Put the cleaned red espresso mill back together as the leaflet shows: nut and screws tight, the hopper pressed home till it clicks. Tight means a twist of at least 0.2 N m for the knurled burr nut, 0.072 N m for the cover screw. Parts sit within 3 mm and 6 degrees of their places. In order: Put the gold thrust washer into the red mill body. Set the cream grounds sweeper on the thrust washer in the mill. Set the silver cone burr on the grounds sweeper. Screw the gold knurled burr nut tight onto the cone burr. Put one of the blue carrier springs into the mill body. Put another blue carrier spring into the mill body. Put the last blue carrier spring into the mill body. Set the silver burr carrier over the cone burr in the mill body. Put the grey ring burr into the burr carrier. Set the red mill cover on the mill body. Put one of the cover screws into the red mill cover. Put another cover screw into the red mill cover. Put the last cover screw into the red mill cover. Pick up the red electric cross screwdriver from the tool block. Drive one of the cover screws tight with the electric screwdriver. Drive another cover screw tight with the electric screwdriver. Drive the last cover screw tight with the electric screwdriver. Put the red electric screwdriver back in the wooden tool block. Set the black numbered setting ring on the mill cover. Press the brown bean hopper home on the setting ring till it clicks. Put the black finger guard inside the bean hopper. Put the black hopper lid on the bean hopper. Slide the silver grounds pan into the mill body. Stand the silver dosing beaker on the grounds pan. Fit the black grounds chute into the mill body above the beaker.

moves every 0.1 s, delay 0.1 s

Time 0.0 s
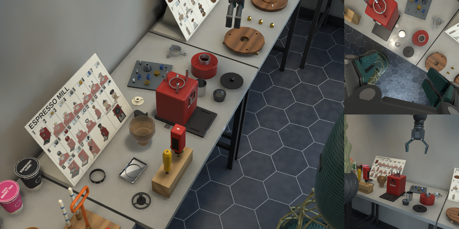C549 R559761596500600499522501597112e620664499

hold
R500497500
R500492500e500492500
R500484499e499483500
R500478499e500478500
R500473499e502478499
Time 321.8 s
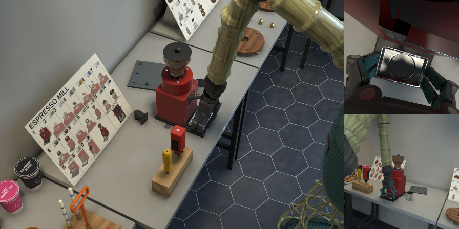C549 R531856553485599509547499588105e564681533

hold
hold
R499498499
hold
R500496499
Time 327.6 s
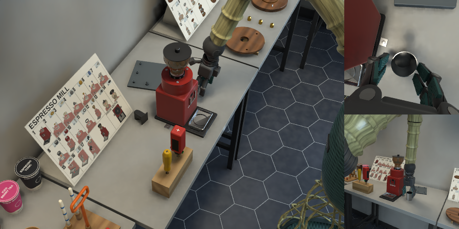C549 R534847594488599506547500588054e589679582

hold
R500499499
R500499499500500500494
hold
hold
R500494500
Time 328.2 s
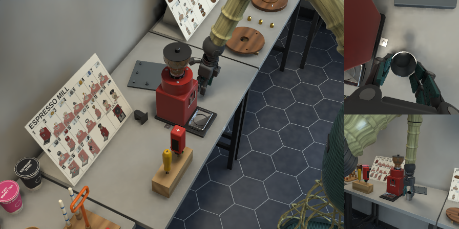C549 R534847594488599506547500588054e589679582

R501488498
R506481489
R511478478
R518482465
R522488455
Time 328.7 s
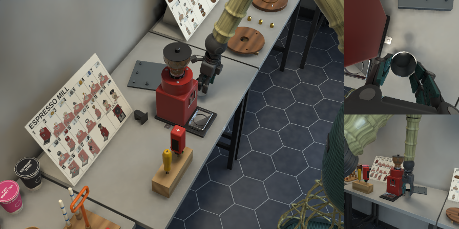C549 R539839585487599506547500588054e592670574

R522490451
R516490450
R501489453
R485489458e497493475
R474492467e497498488
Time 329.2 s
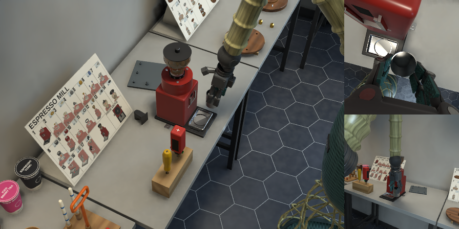C549 R544834562487599507547500588054e587661549

R473497476e493504493
R479506484e488509494
R488513491e484512493
R494513495e486510494
R498508498e491506496
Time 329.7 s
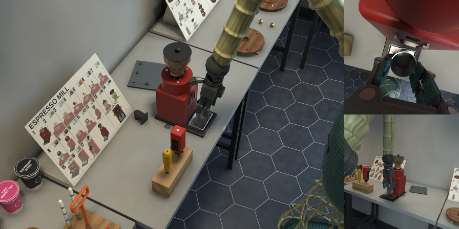C549 R533836552488599506547500588054e581665545

R500503500e496503498
Re499501499
hold
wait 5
R500500500
R500502500501499500500
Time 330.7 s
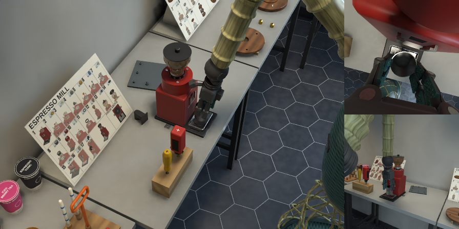C549 R533838552488599506547500588054e580666545

R500504500
R500505499500500500500
R500505499
R500505500
R500504500
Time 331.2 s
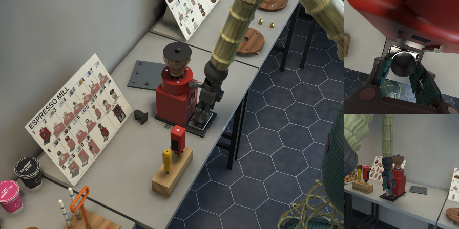C549 R533840552488599507547500589054e577668543

R500504499
R500504500
R500504500
R501503500
hold
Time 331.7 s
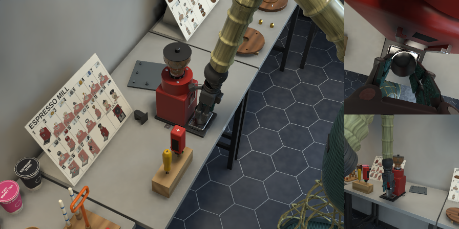C549 R533843552488599507547500589054e575670542

hold
hold
R500500500500500500510
R500500500500500500507
hold
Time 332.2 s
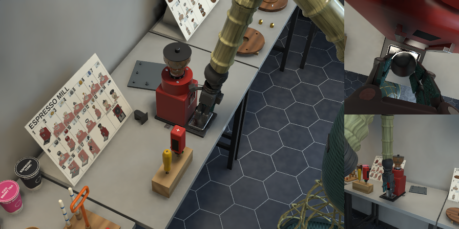C549 R533843552488599507547500589064e575670542

hold
hold
hold
R500495499
R500489499
R500479499500500499500
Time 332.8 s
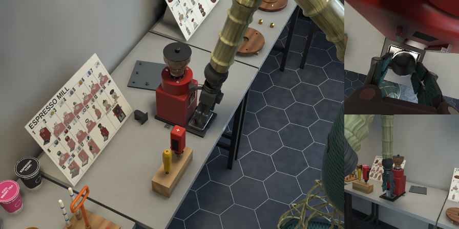C549 R533841552488599507547500589061e577668543

R500471498499501498500
R500463493497502495500e536481535
R500459486496503493500e538484540
R498459476495504492500e532487530
R495462468495504491481e521492518
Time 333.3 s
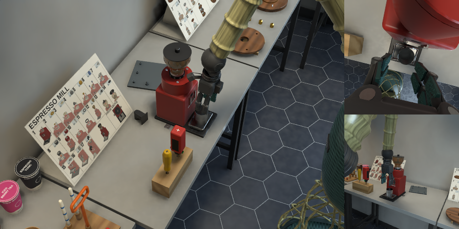C549 R533821546497600502550500586061e594659557

R487465464495504490500
R479467467494504490500
R468472477493504490500
R459475487493504491500
R456479492494504492500e481521513
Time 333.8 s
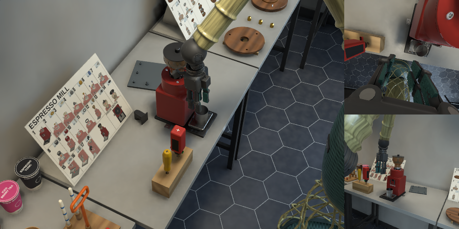C549 R520804532514599491557500582042e594662562

R459482494495504493500e479522509
R464485495495503494500
R468486496496502495500
R475493498497502496500
R482498497497502497500
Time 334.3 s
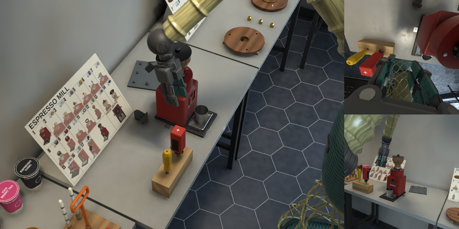C549 R501796530524596483561499579042e584671564

R490503498498502498500
R496505500499501499500
hold
R500501500
R500500499
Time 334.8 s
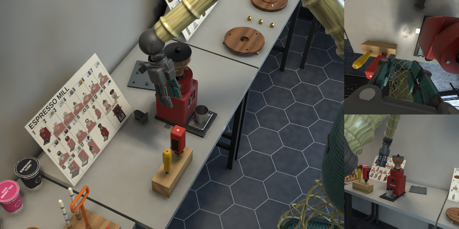C549 R499798530525595480562500579042e581674564

hold
B501500500
B509500500
B522500500
B535500499
R496503501499500499500 B543500497
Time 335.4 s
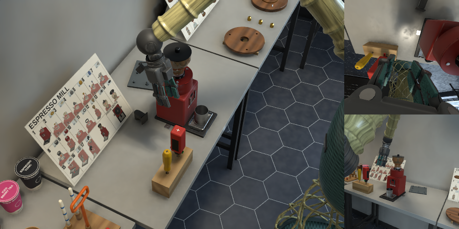C549 R493797530525595481561500579042e572674566

B545500497
B541500498
B532500499
B518500499
hold
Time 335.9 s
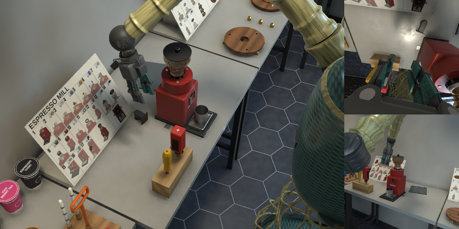C549 R472798536526594480562500579042e555675571

R504498499
hold
hold
hold
hold
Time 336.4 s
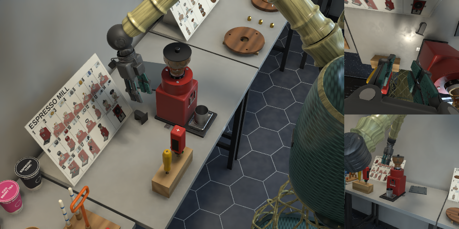C549 R472798536526594480562500578042e554675571

hold
hold
hold
R499504503
R498510507
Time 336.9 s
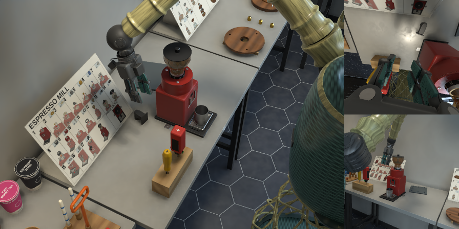C549 R472798536526594480562500579042e554675571

R495520515
R493528522
R491536528
R490541530
R491542531e485531516
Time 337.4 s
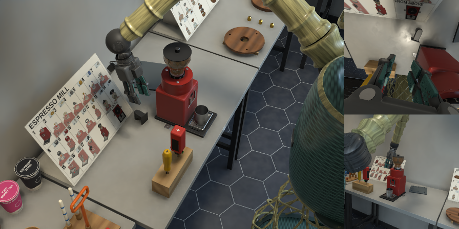C549 R469812547526594479562500579042e547686576

R491540530e487531516
R493537525e488528511
R494533518e489524507
R496527510e491519504
R499522505e493514502
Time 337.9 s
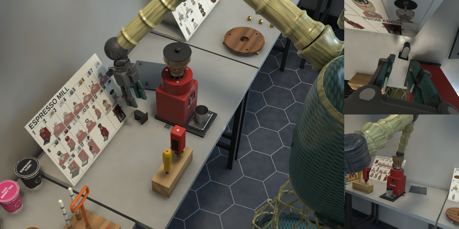C549 R465832560526594479562500578042e541700582

R500516502e495509501
R499509501e497505500
R500504500e499502500
hold
hold
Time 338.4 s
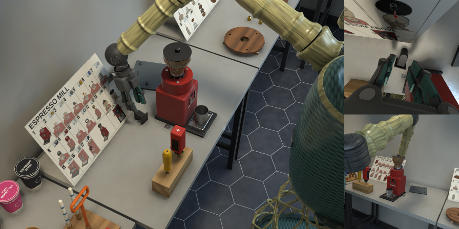C549 R465839561526594480562500578042e539704582

R500499499
hold
hold
hold
R501504500500501500497
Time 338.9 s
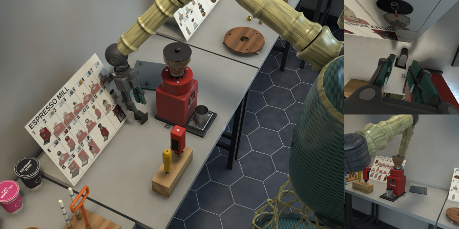C549 R465839561526595480562500578042e539703582

R501511501500502500497
R501518501
R501523500500501500500
R501525500
R500523500
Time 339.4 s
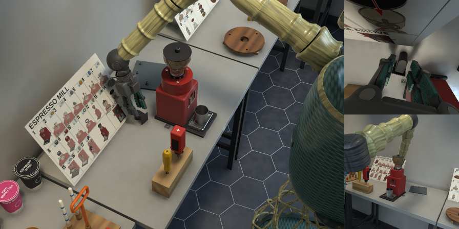C549 R465848561526594479564500577039e536709582

R500517500
R500511499
R500505499
hold
hold
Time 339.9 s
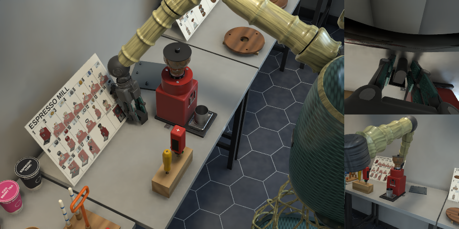C549 R465854561525594479564500577039e535713582

R500499500500500500478
hold
hold
hold
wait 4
R501495500
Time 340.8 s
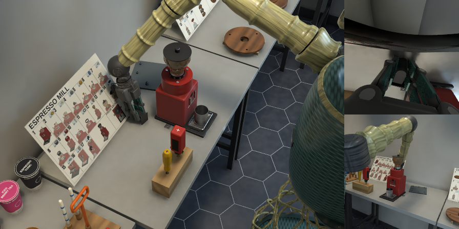C549 R465854561525594479564500577025e535713582

R501490500500502500500e505493503
R500482499500506500490e508488504
R500476497500511500500e510482502
R501471494500514500500e513476501
R503468491500517500500e515473500
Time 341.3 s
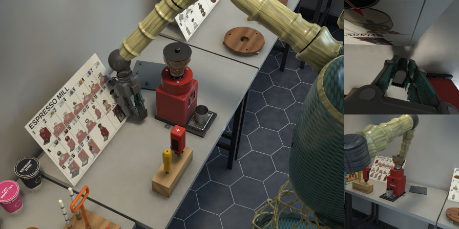C549 R465844560522595476574500567025e539705583

R503466488500518500500
R504468486500518500500
R504469483500518500500
R505469480500518500500
R506469480500518500500
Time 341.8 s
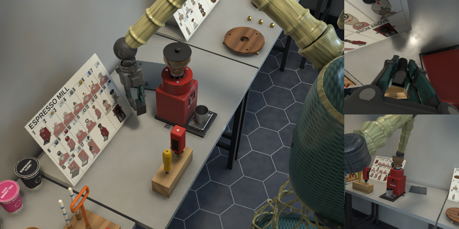C549 R467827552512595470592500538025e547688579

R506469481499518500500
R505469481499518500500e517472489
R505470481500518500500e517472487
R505469480500518500500
R505469480500517500500
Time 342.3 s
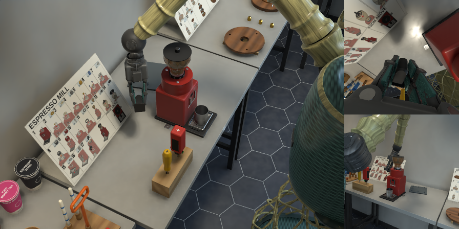C549 R470810542501595468600500505025e557672571

R505470481499517500500
R505473483499516500500
R504478485500514500500
R503483488500512499500
R502492492500509499500
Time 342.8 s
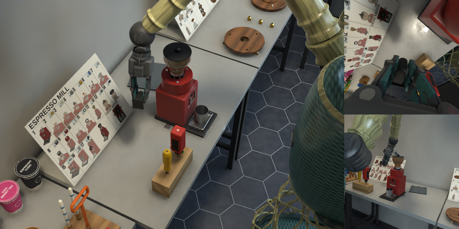C549 R472797533492595469597500477025e565660560

R501500496500507500500
R500504499500505500500
R500503499
R500502499500501500500
hold
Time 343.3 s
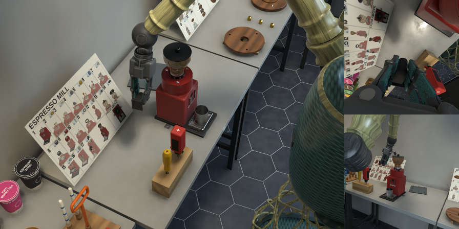C549 R472798532490595469595500469025e565659557

hold
hold
hold
B499500500
B491500500
B476500500
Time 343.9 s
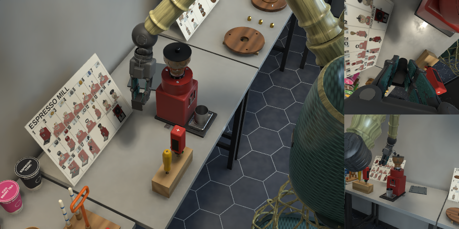C549 R473798532490595469595500469025e566659557

R504497499500500501500 B462500500
B453500501
B453500501
B459500501
B473500500
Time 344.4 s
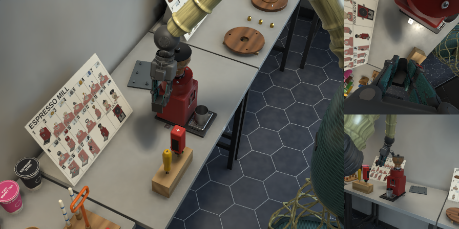C549 R495797527489595469595501469025e588659552

hold
hold
hold
hold
hold
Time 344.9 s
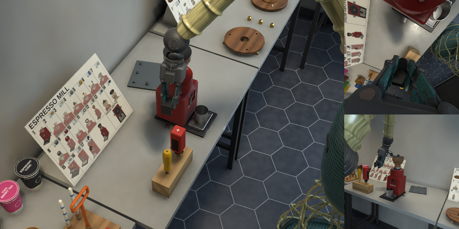C549 R498798526490595469595500469025e591659552

hold
hold
hold
hold
R503500500500502500500
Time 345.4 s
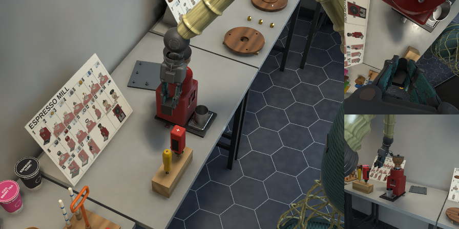C549 R499798526490595469595500469025e591659552

R505501501500504500500
R509502501500508500500
R514502502500512500500
R518502503500516500500
R520503503500519500500
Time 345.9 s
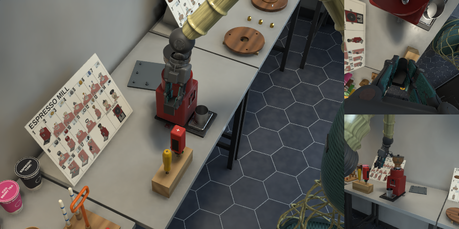C549 R503799527485595471589500455025e595655549

R521503503500519500500
R521504504501519500500
R521503504501519500500
R522504503500519500500
R521504504500519500500
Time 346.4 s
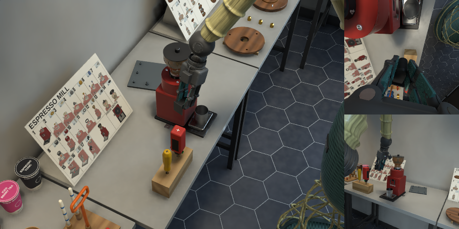C549 R515801529476595478568500426025e602649541

R521504504500519500500
R519504505500519500500
R518504506500519500500
R515504509500519500500
R512504511501519500500
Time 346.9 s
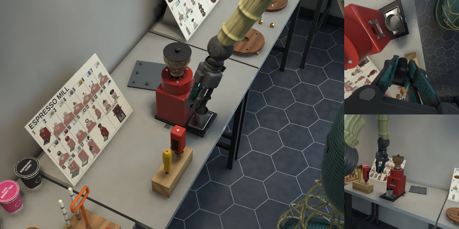C549 R525803532470594488538500407025e606645534

R511505513501519500500
R509505514500519500500
R507506516500519500500
R504506518500519500500
R502506520500519500500
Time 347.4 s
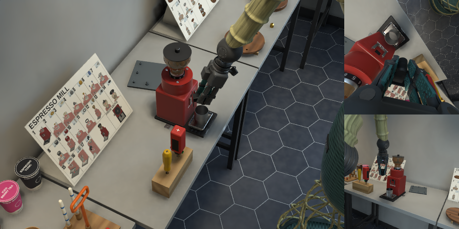C549 R530807541467595500499500400025e604645528

R501505520501518500500
R501505521501518500500
R501505519500518500500
R500506515500516500500
R500507511501513500500
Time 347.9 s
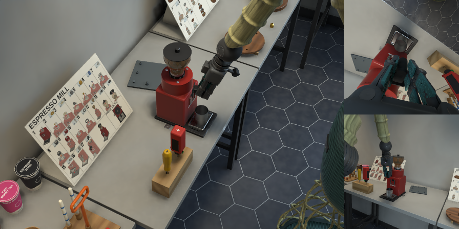C549 R530809550469595509469499405025e598648520

R500507507501511500500
R500506503500508500500
R501504501500505500500
R501503500500503500500
R500502499500502500500
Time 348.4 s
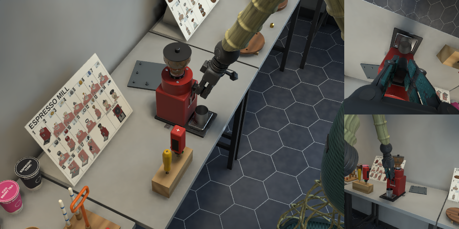C549 R531813553471595515454500411025e594650516

R500500499
hold
hold
hold
R500500500
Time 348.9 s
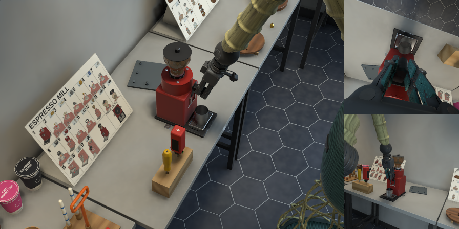C549 R531813553471595515453500412025e594650515

hold
hold
R499500500
R497501500
R496502501
R496503501
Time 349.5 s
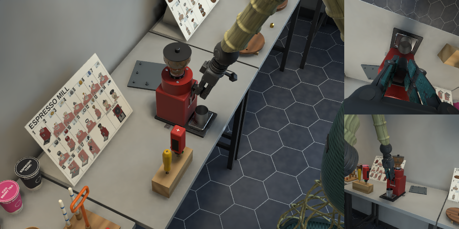C549 R529814553472595515453500412025e593651515

R497504501
R498504500
R499504500
R500504500
R500504500
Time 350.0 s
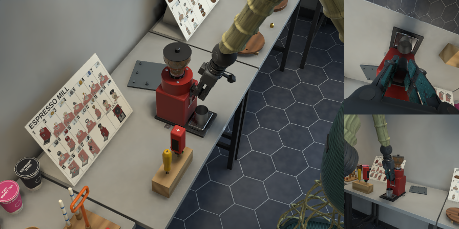C549 R529816553472595515453500412025e591652518

R500505500
R500505500
R500506500
R500505500
R499506500
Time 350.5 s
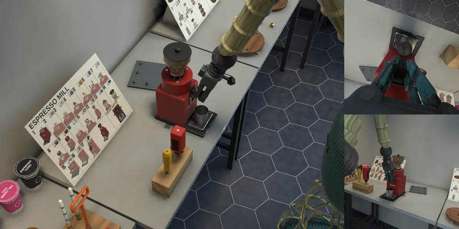C549 R529819553471595515453500412025e590654522

R499506500
R499506500
R499505500
R499506500
R499506500
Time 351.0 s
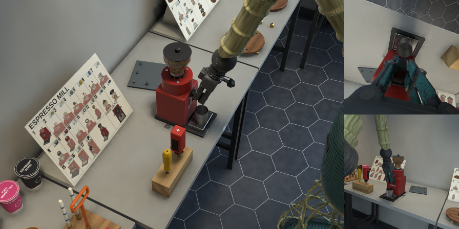C549 R529822553471595515453500412025e588655526

R499506500
R499506500
R499506501
R499505501
R499503500
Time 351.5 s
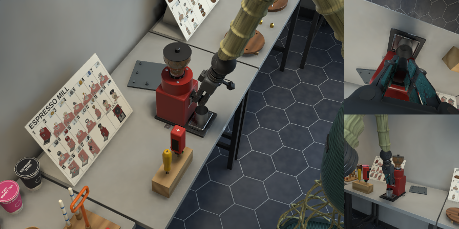C549 R529825553471595515453500412025e586657530

R500500500
hold
hold
hold
hold
